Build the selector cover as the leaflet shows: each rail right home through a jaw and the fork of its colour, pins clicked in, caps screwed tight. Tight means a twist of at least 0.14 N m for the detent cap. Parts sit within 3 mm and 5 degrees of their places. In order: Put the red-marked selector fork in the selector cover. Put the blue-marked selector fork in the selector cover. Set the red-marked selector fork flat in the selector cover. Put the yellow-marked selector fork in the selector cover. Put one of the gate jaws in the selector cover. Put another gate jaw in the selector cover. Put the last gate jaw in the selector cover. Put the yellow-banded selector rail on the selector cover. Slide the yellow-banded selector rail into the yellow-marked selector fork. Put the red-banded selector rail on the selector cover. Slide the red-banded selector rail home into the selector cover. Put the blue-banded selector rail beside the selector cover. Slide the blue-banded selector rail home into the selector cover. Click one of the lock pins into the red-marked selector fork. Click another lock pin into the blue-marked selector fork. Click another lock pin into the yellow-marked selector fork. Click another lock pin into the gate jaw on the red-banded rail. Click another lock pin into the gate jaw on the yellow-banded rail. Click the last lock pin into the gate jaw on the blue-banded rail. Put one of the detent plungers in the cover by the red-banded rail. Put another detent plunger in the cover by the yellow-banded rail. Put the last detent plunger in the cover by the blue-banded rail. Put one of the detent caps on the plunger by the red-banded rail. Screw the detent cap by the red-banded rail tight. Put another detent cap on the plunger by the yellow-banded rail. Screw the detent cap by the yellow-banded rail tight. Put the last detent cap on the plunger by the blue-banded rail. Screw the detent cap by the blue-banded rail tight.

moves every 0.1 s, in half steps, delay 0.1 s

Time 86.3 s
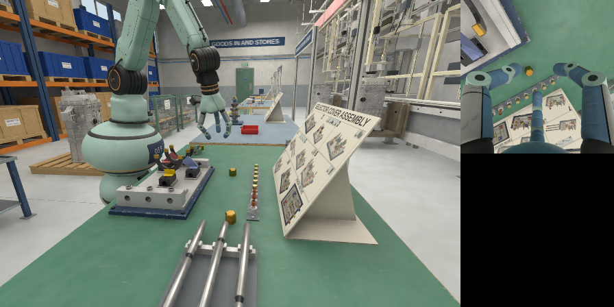C517 R494541451512597520587480544054t500465647i530518647m470518647e441414467

R601520597492496496500
R601522597492496496500
R601522597492498494500
R601520597492498494500
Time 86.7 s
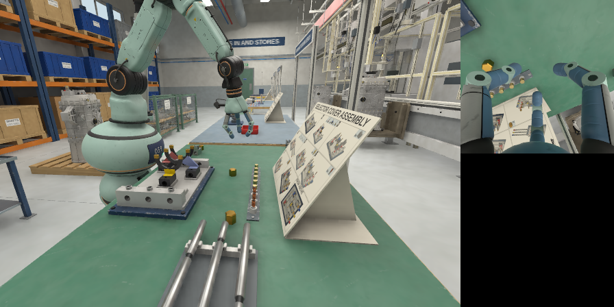C517 R515545472513598514586481548054t500465647i530518647m470518647e452420477

R601520599492496496500
R601522599492496496500
R603524599492496496500
R601522597492496496500
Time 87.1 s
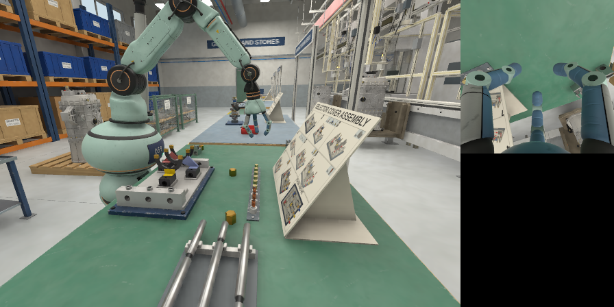C517 R537549493515598508584483551054t500465647i530518647m470518647e465431488

R599522595492498494500
R597522593492498494500
R597522593492496496500
R585520583494496496500
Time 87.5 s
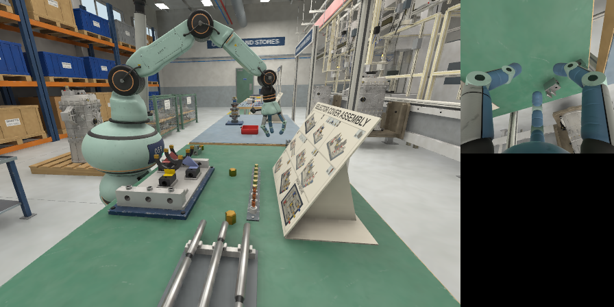C517 R558553514517598502582484554054t500465647i530518647m470518647e476449501

R574518572494498496500
R564516560494498496500
R552514550
R537510535498498498500
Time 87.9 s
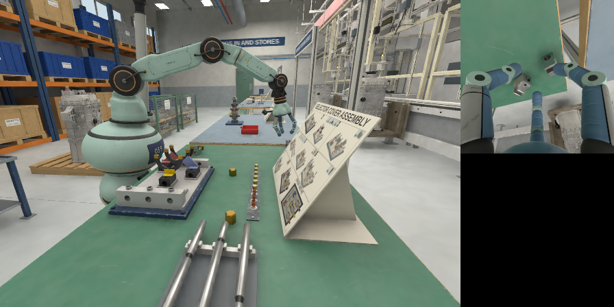C517 R573556529518598498581486557054t500465647i530518647m470518647e482470509

R525506523
R514504510
R504502502500500498500
hold
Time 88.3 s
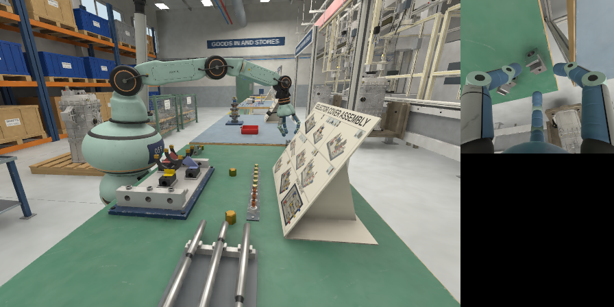C517 R577557533519598498581486557054t500465647i530518647m470518647e483479511

hold
hold
hold
R500516502500504498500t500506500i496497500m505497500
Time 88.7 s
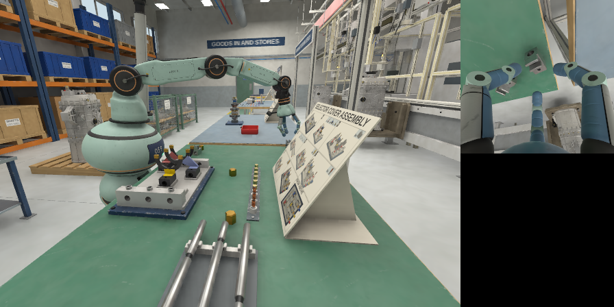C517 R577557533520598498581485557054t500465647i530518647m470518647e483478511

R500532504498508498500
R498540504i496497500
R498540502t500506498i493496498m507496498
R500530500t500500499i499499500m501499500
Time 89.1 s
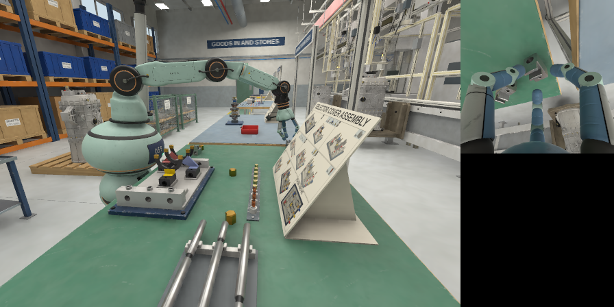C517 R577565534520598496582485555041t500472647i525514646m475514646e483483512

R500522498t500499500
R500510500m498501501
hold
hold
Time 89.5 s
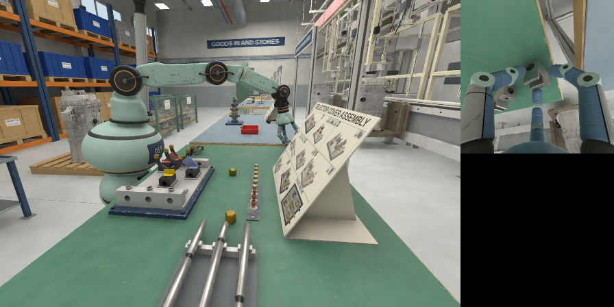C517 R577568534520598496582485555041t500471647i525514647m475514647e484485512

hold
Rt500512500i490495500m511494500
hold
Rt500512500i489494500m511494500
Rt500501499i498499499m503498498
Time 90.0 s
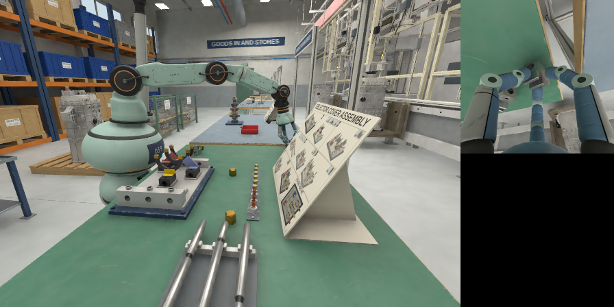C517 R577568534520598496582485555022t500481647i516509647m483511648e484485512

Rt500504497i495497497m507495495
Rt500508495i492495494m512491492
Rt500509495i491495494m512491492
Rt500511496i493496496m512490493
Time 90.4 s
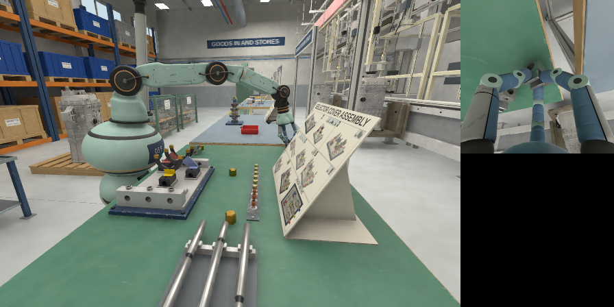C517 R577568534520598496582485555016t500482646i510505643m485511646e484485512

Ri495498498m511489494
hold
R500496500t500507497i499500500m507490496
R500494500
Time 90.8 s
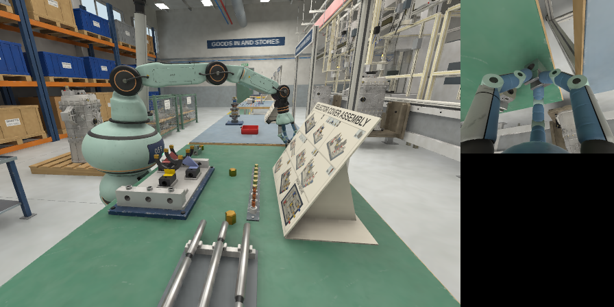C517 R577568534520598496582485555016t500482646i510506643m485511647e484485512

R498486494502502500500m507489495
R488474486502506500500
R473468465502512500500
R452470438502522502500t500509496i497498499m509488494
